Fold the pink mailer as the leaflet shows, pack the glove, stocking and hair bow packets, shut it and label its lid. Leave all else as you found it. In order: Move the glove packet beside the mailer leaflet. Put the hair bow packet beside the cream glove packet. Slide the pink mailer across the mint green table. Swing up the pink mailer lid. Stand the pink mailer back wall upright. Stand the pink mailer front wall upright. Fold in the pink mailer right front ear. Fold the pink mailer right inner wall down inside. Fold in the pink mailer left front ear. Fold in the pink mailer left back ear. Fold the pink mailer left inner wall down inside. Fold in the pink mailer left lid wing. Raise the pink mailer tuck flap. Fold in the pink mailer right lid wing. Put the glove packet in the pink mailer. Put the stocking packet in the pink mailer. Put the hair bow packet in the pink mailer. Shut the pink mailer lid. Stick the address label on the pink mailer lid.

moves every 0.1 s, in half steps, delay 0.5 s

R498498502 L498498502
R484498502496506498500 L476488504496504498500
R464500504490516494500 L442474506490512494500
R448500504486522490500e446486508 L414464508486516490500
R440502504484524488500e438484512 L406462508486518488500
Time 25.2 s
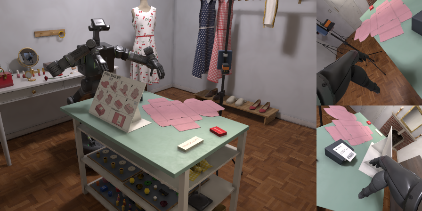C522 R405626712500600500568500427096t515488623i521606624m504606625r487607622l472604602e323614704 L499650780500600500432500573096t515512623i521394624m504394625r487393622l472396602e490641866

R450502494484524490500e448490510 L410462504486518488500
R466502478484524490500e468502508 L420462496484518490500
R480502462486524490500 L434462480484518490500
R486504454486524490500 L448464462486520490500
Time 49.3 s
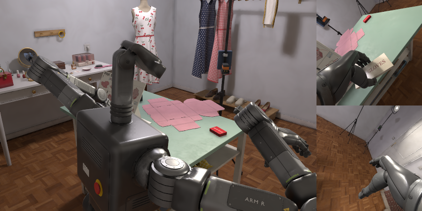C522 R603618428525597507593474525096t515488623i521606624m504606625r487607622l472604602e585607346 L452661564501600500409501459050t515487624i521422626m504422625r488423622l473426609e385568512

L460534550502480502500
L484546528
L498548510e498538518
L502540502e496532510
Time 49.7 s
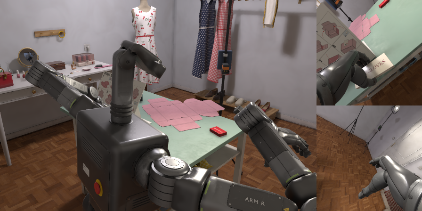C522 R603618428525597507593474525096t515488623i521606624m504606625r487607622l472604602e585606346 L437662580501600499419500441050t515487624i521422626m504422625r488423622l473426609e383572512

L504522498
L502508498
hold
hold
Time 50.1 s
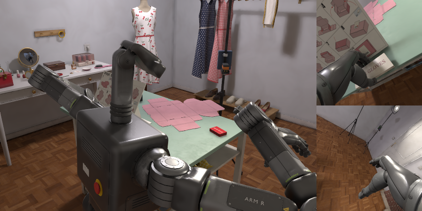C522 R603618428525597507593474525096t515488623i521606624m504606625r487607622l472604602e585606346 L428669591500600500428500430050t515487624i521422626m504422625r488423622l473426609e383578516

hold
hold
Lt499490499i500505499m500503499r500501500
Lt500497500i500502500m500501500
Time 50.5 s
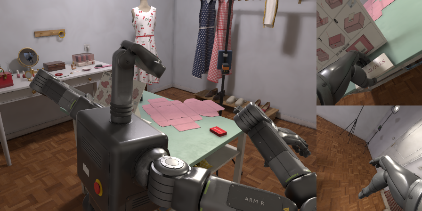C522 R603618428525597507593474525096t515488623i521606624m504606625r487607622l472604602e585607346 L428675591500600500428500430050t515487624i521422626m504422625r488423622l473426609e383583518

Lt500501500i500499500m500499500r500499500l500499500
Lt500501500i500499500m500499500r500499500l500498500
Lt500501500i500498500m500498500r500498500l500497500
Lt500502500i500498500m500498500r500497500l500497500
Lt500505500i500494500m500494500r500493500l500493500
L502498500500498500500t500506500i500492500m500492500r500491500l501489500
Lt500504500i500494500m500494500
L504496498500500500500t500501500
Ll500499500
Ll499498500
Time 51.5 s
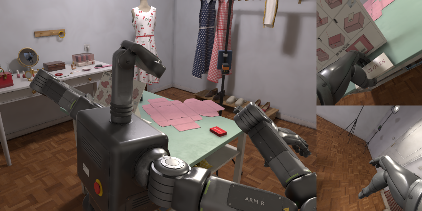C522 R603618428525597507593474525096t515488623i521606624m504606625r487607622l472604602e585607346 L428675591500600500428500430055t515490624i521419626m504420625r488420622l473423609e383583518

L500496500
L500480500
L502460498
L502446492
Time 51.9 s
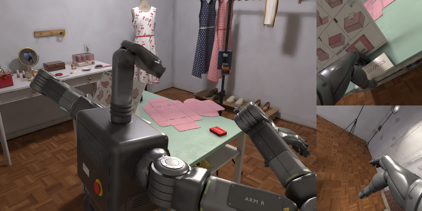C522 R603618428525597507593474525096t515488623i521606624m504606625r487607622l472604602e585607346 L428675591500600500429500430068t515495624i521412626m504413625r488412622l473412609e383582518

L502438486
L504432480
L506430476
L506454482
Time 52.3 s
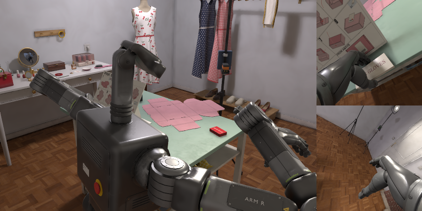C522 R603618428525597507593474525096t515488623i521606624m504606625r487607622l472604602e585607346 L428674591500600500429500430067t515494624i521412626m504413625r488412622l472410609e383582517

hold
hold
L502498500
hold
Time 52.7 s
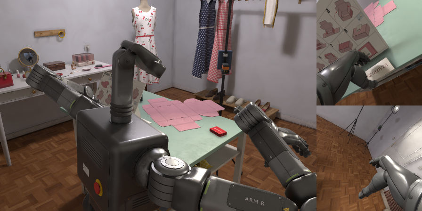C522 R603618428525597507593474525096t515488623i521606624m504606625r487607622l472604602e585607346 L428662589500600500429500430067t515494624i521412626m504413625r488412622l472410609e382575512

hold
Le492514496
Le484528494
Le480536492
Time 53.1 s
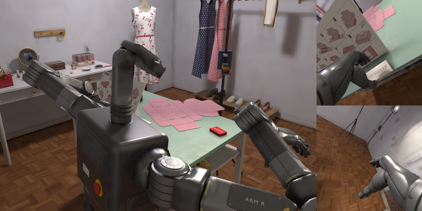C522 R603618428525597507593474525096t515488623i521606624m504606625r487607622l472604602e585607346 L429656586500600500429500430067t515494624i521412626m504413625r488412622l472410609e382571509

Le480536492
Le482538492
L506496496t500503500i500497500m500497500r500497500l500497499e484534492
L534492476500502500500t500507500i500493500m500493500r500493500l500494498e494508492
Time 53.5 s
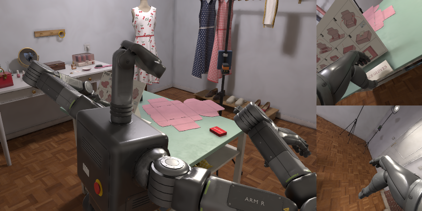C522 R603618428525597507593474525096t515488623i521606624m504606625r487607622l472604602e586607346 L429656586500600500429500430067t515494624i521412626m504413625r488412622l472410609e381572509

L566486452500506500500
L582484438500506500500
L586482436500506500500l500498499
L584484436500508500500
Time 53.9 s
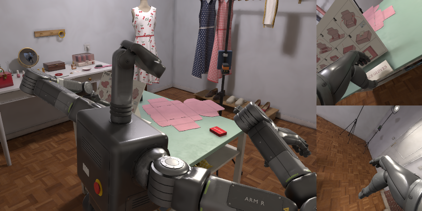C522 R603617428525597507593474525096t515488623i521606624m504606625r487607622l472604602e585606346 L429656586500600500429500430067t515494624i521412626m504413625r488412622l472410609e377580507

L584484436500508500500
L584484440500506500500
L586486444498506500500
L588488452498506500500
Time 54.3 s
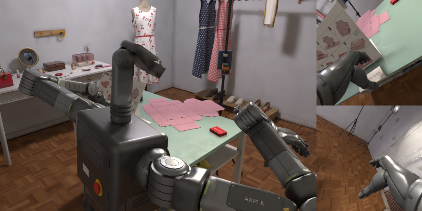C522 R603618428525597507593474525096t515488623i521606624m504606625r487607622l472604602e585607346 L439654579500600500427500432080t515501624i521405626m504406625r488405622l473406607e377577506

L590488462500506498500
L592490474500506498500e522534558
L592492484500506498500
L592494498
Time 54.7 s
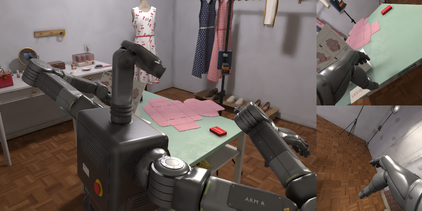C522 R603618428525597507593474525096t515488623i521606624m504606625r487607622l472604602e586607346 L456651566500600501423500436081t515501624i521405626m504406625r488405622l473406608e383568508

L596496508500502500500
L598498520500504500500
L598498528
L598498532500504500500
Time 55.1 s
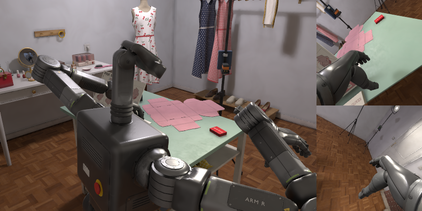C522 R603618428525597507593474525096t515488623i521606624m504606625r487607622l472604602e586606346 L474649558500600500420500439081t515501624i521405626m504406625r488405622l473406608e388569517

L598500534
L598500534
L600500532502504500500
L600498528
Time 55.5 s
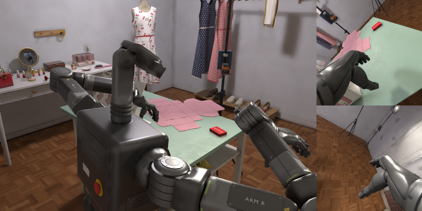C522 R603618428525597507593474525096t515488623i521606624m504606625r487607622l472604602e585606346 L494648559500600500419500441081t515501624i521405626m504406625r488405622l473406608e397587533

L600498530502504500500
L600498532502504498500
L600500532502504498500
L598500532502504500500
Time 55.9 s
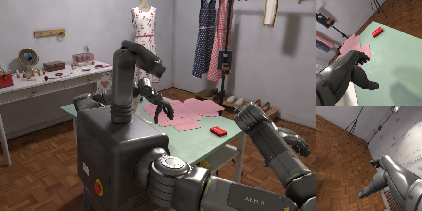C522 R603618428525597507593474525096t515488623i521606624m504606625r487607622l472604602e585606346 L513648566500600499418500443081t515501624i521405626m504406625r488405622l473406608e418621545

L598498532502504500500
L598498534
L596498534502502498500
L596498534502504498500
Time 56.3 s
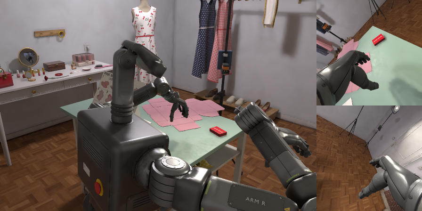C522 R604618428525597507593474525096t515488623i521606624m504606625r487607622l472604602e585606346 L534648573500600500416500445081t515501624i521405626m504406625r488405622l473406608e443631547

L594498534
L580498530502502498500
L564496526
L556496524502502498500
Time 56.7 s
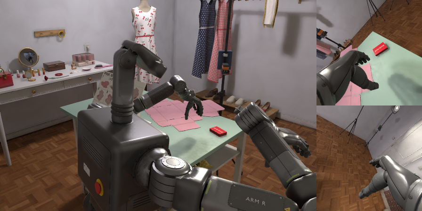C522 R604618428525597507593474525096t515488623i521606624m504606625r487607622l472604602e585606346 L555649580499600499415499447081t515501624i521405626m504406625r488405622l473406608e465629546

L540498518
L520498510
hold
hold
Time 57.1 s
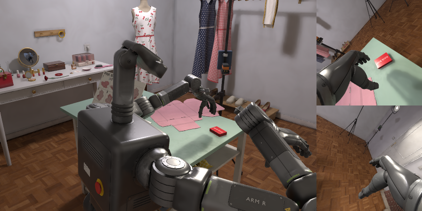C522 R604618428525597507593474525096t515488623i521606624m504606625r487607622l472604602e585606346 L574649586499600499414499449081t515501624i521405626m504406625r488405622l473406608e486621540

hold
hold
hold
hold
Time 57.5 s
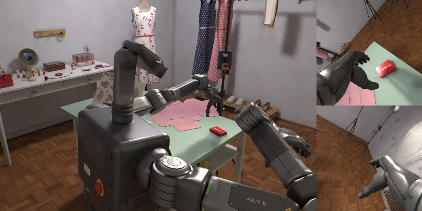C522 R604618427525597507593474525096t515488623i521606624m504606625r487607622l472604602e585606346 L583649589499600499413499450081t515501624i521405626m504406625r488405622l473406608e499610533

hold
L496496498
hold
L496496498
hold
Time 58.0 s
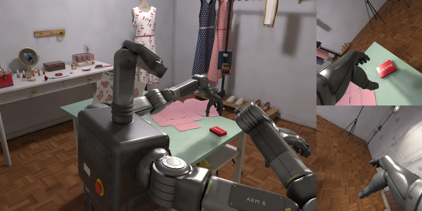C522 R604618428525597507593474525096t515488623i521606624m504606625r487607622l472604602e585606346 L583649590500600500413500450081t515501624i521405626m504406625r488405622l473406608e499611533

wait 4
Le508510492
hold
Le512512488
Le514508486
hold
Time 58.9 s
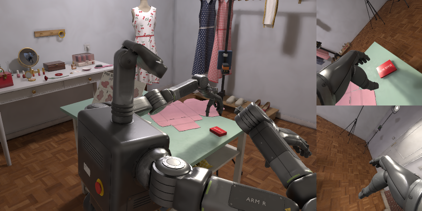C522 R604618428525597507593474525096t515488623i521606624m504606625r487607622l472604602e585606346 L582649590500600500413500450081t515501624i521405626m504406625r488405622l473406608e498611534

Le512504486
L502514494
L516544484
L524564480
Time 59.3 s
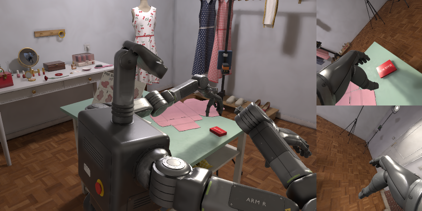C522 R604618428525597507593474525096t515488623i521606624m504606625r487607622l472604602e586607346 L582649590500600500414500450081t515501624i521405626m504406625r488405622l473406608e500613533

L526570478
L520566482502498500500
L512560486
L504554492e516476486
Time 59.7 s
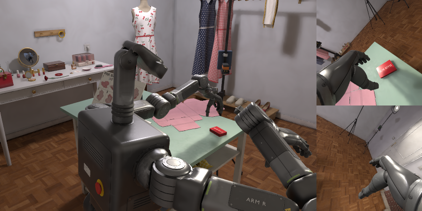C522 R604618428525597507593474525096t515488623i521606624m504606625r487607622l472604602e586607346 L583650589500600499413500450081t515501624i521405626m504406625r488405622l473406608e502615530

L498548494e514472490
L494532496e508484494
L494516496
L496500498
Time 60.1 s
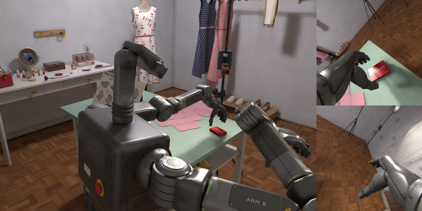C522 R604618428525597507593474525096t515488623i521606624m504606625r487607622l472604602e586607346 L588664585500600500414500450081t515501624i521405626m504406625r488405622l473406608e505617526

hold
hold
hold
hold
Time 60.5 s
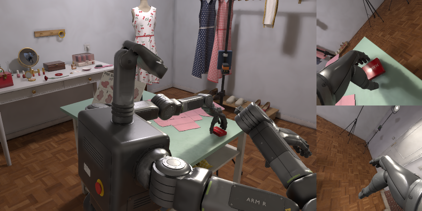C522 R604618427525597507593474525096t515488623i521606624m504606625r487607622l472604602e585607346 L589674584500600500414500449081t515501624i521405626m504406625r488405622l473406608e508613524

Lt500494500i500504500m500506500r500505500l500506502
Lt500488500i500510500m500511500r500511500l500512502
Lt500488500i500511500m500512500r500512500l499513501
Lt500488500i500510500m500512500r500512500
Lt500489500i500511500m500512500r500512500l499508499
